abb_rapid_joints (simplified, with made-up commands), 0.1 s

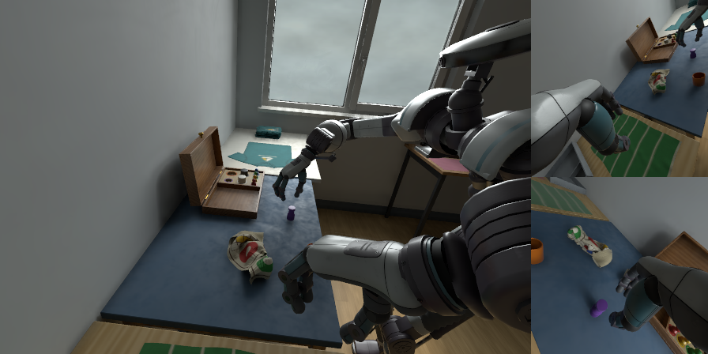R joints 72 65 -57 136 47 -66 41, 558 -170 888, 1 1 -100, 88 47 1, 46, tips 21 25 153, 30 92 155, 5 92 154. L joints 72 108 -46 120 118 -45 -27, 535 491 1081, 7 -4 -100, -82 57 -8, 50, tips 21 -23 153, 30 -93 154, 6 -93 154. Torso joints 428. Base. Camera 626 728 1401, 4 -90 -44, -99 -8 7
T_ROB_R: MoveAbsJ [71.5,64.6,-56.9,136.5,46.5,-66.3,40.9], v10, fine, tool0;
T_ROB_R: g_MoveTo 46.4;
T_ROB_R: Set_thumb [21.4,24.8,153.2];
T_ROB_R: Set_index [29.8,91.6,154.8];
T_ROB_R: Set_middle [5.3,91.6,154.5];
T_ROB_L: MoveAbsJ [72.4,108.1,-45.9,119.9,118.5,-44.8,-26.7], v10, fine, tool0;
T_ROB_L: g_MoveTo 49.7;
T_ROB_L: Set_thumb [21.2,-23.0,153.1];
T_ROB_L: Set_index [29.7,-93.1,154.4];
T_ROB_L: Set_middle [6.0,-93.1,154.4];
Set_torso [428.2];
Set_base [0.0,0.0,0.0];

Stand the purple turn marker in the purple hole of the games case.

T_ROB_R: MoveAbsJ [69.9,62.8,-58.0,137.5,43.7,-66.8,41.9], v200, fine, tool0;
T_ROB_R: g_MoveTo 46.3;
T_ROB_R: Set_thumb [21.2,24.2,153.2];
T_ROB_R: Set_index [29.8,92.2,154.8];
T_ROB_L: MoveAbsJ [72.4,108.0,-45.8,119.9,118.4,-44.7,-26.6], v10, fine, tool0;
T_ROB_L: g_MoveTo 49.4;
T_ROB_L: Set_thumb [21.3,-23.2,153.1];
T_ROB_L: Set_index [29.7,-92.8,154.4];
